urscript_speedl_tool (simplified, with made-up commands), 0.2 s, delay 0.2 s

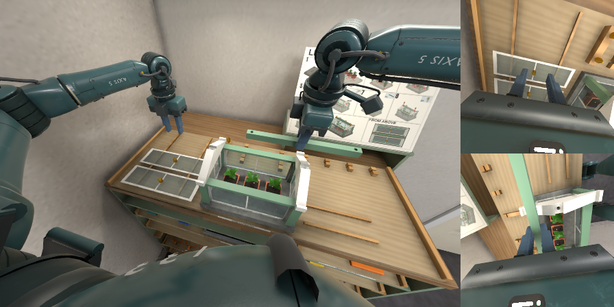R 178 263 313, 3 99 10, -28 10 -95, 15. L -202 344 481, 0 100 0, 96 0 -27, 38. Base. Camera 491, 0 70 72, 100 0 0

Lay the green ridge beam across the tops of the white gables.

right: speedl(in_tool([-0.179, 0.082, -0.001, 0.15, -0.03, 0.01]), a=5)
right: rq_move(254)
left: speedl(in_tool([0.000, 0.000, 0.000, 0.00, 0.00, 0.00]), a=5)
left: rq_move(168)
set_base([0.000, 0.000, 0.00])
